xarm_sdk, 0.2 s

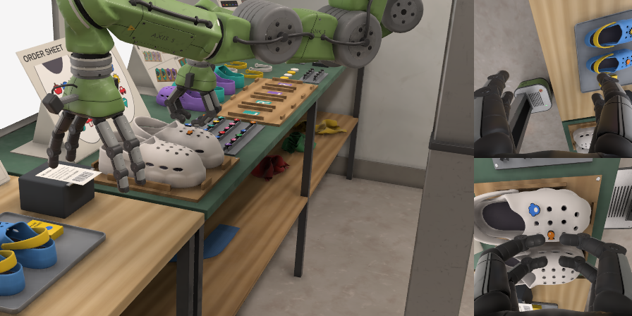R 498 -2 110, 10 1 -99, -99 3 -10, 18, tips 18 -17 130, 18 17 130, -18 16 130, -18 -16 130. L 415 594 227, 0 -1 -100, 97 -26 0, 126, tips 18 74 147, 18 -74 147, -18 -74 147, -18 74 147. Base. Camera -87 1448 626, 28 -89 -36, -95 -32 4
right.set_servo_cartesian([498.5, -2.1, 110.2, -174.1, 0.8, -91.5])
right.set_gripper_position(121)
right.move_thumb(18.3, -17.3, 130.2)
right.move_index(18.4, 16.6, 130.5)
right.move_middle(-18.4, 15.5, 129.9)
right.move_ring(-18.4, -16.0, 129.9)
left.set_servo_cartesian([414.7, 594.2, 226.7, 180.0, 0.3, 74.8])
left.set_gripper_position(850)
left.move_thumb(18.4, 74.0, 146.6)
left.move_index(18.4, -74.1, 146.5)
left.move_middle(-18.4, -74.1, 146.5)
left.move_ring(-18.4, 74.1, 146.5)
base.move(0.0, 0.0, 0.0)

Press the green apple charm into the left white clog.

right.set_servo_cartesian([491.7, -39.4, 119.6, -175.2, 1.8, -98.5])
right.set_gripper_position(138)
right.move_thumb(18.3, -18.5, 130.4)
right.move_index(18.4, 18.1, 130.8)
right.move_middle(-18.4, 17.4, 130.3)
right.move_ring(-18.4, -17.9, 130.3)
left.set_servo_cartesian([414.2, 593.8, 227.1, 180.0, 0.3, 74.8])
base.move(-0.1, -0.1, 0.0)
